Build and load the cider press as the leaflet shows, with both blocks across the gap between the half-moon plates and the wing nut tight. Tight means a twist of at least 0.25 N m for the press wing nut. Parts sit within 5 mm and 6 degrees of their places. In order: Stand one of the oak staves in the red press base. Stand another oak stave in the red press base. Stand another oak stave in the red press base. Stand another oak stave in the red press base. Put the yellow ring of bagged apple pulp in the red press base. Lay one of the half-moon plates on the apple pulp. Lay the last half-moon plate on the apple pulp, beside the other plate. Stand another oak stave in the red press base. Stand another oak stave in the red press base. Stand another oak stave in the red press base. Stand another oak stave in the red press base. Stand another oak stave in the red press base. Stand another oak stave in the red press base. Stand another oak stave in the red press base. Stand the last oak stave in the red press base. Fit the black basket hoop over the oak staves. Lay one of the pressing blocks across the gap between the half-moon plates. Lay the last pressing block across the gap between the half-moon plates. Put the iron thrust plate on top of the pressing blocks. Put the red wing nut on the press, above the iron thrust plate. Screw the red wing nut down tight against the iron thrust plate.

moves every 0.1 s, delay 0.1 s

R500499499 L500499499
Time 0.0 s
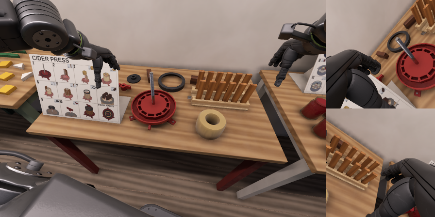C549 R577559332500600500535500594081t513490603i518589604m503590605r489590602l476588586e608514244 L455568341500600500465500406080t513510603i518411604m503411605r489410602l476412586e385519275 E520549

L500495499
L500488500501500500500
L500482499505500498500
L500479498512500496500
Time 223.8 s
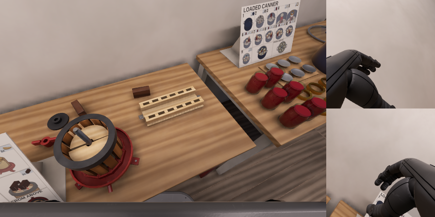C554 R599542328474578556468438571033t512516604i520562605m505562605r492533555l482533550e624566228 L397541330526579555466561429080t513510603i518411604m503410605r489410602l476412586e368546221 E500554

hold
hold
hold
hold
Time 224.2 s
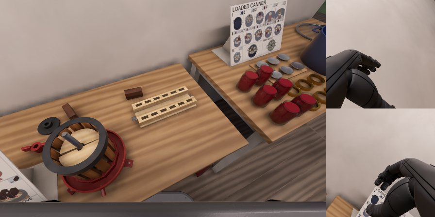C554 R599541328474578556467438571033t512516604i520562605m505562605r492533555l482533550e626566229 L397542330527579555466562429080t513510603i518411604m503410605r489410602l476412586e370546221 E500554

hold
hold
hold
hold
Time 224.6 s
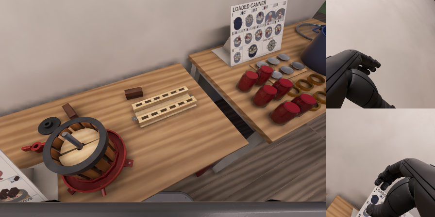C554 R599541328474578556467438571033t512516604i520562605m505562605r492533555l482533550e625566229 L397542331527579555466562429080t513510603i518411604m503410605r489410602l476412586e369546221 E500554

hold
Lr500504501
Li501500500m501500500r500524499l501513505
Li502500500r501550481l504539502
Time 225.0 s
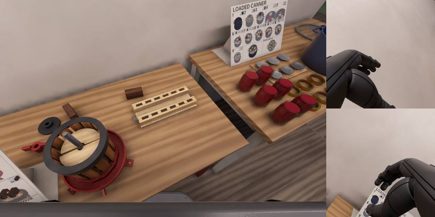C554 R599541328474578556467438571033t512516604i520562605m505562605r492533555l482533550e625566229 L397542331527579555466562429080t513510603i518411604m503410605r489413603l476413586e369546221 E500554

Lm502500500r502548459l506552481
Lr502527458l504538461
Lr501507477l502515465
Ll500500484
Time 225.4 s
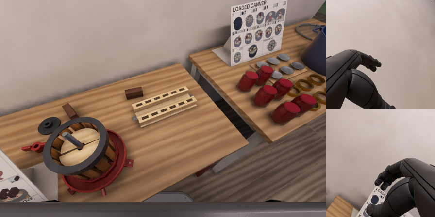C554 R599541328474578556467438571033t512516604i520562605m505562605r492533555l482533550e625566229 L397542331527579555466562429080t513510603i520411604m505411605r491466561l482468560e370546221 E500554

Lr500500498l500499496
Lr500499496l500499498
Le498509504
Le497516506
